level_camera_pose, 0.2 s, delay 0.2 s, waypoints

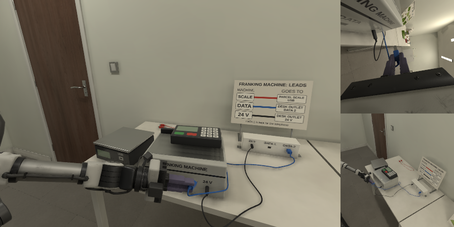R 46 335 379, 98 19 1, 19 -98 -2, 13. Base. Camera 455, -1 30 96, 100 2 0
R512584345598519501519402498013 B500500500

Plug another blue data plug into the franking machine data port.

R504584351595500531500400501000
